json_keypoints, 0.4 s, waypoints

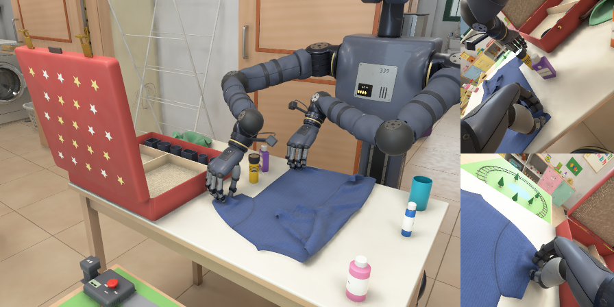R 645 -193 16, 1 1 -100, 98 -18 0, 12, tips 15 32 125, 21 61 125, 4 57 125, -12 61 121, -27 60 109. L 329 -153 16, 0 0 -100, -100 9 0, 14, tips 14 -32 125, 21 -61 125, 4 -60 125, -13 -57 122, -28 -62 109. Base. Camera 1358 400 533, -72 -58 -38, -63 78 0
{"right": {"points": [644.4, -193.9, 136.2, 629.2, -190.3, 16.1, 661.0, -196.0, 16.3], "thumb": [14.5, 32.0, 124.7], "index": [20.7, 61.1, 125.2], "middle": [4.3, 57.5, 125.2], "ring": [-12.3, 61.2, 121.2], "little": [-27.4, 60.4, 109.0]}, "left": {"points": [329.0, -152.7, 136.2, 312.2, -151.1, 16.2, 345.8, -154.2, 16.2], "thumb": [14.4, -31.9, 124.9], "index": [20.9, -60.9, 125.2], "middle": [4.5, -60.3, 125.4], "ring": [-12.6, -56.7, 122.1], "little": [-27.7, -61.5, 108.9]}, "base": [0.0, 0.0, 0.000]}

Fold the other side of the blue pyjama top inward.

{"right": {"points": [646.7, -195.4, 131.2, 637.3, -193.0, 11.1, 657.0, -196.6, 11.2], "thumb": [15.4, 40.4, 123.9], "index": [20.6, 54.7, 125.2], "middle": [4.3, 49.6, 125.2], "ring": [-12.3, 54.9, 121.3], "little": [-27.7, 52.4, 109.1]}, "left": {"points": [333.4, -152.6, 132.1, 323.6, -151.5, 12.1, 343.5, -153.3, 12.1], "thumb": [14.7, -41.4, 124.0], "index": [20.9, -53.7, 125.3], "middle": [4.4, -52.8, 125.5], "ring": [-12.6, -47.1, 122.0], "little": [-27.7, -55.0, 108.9]}}
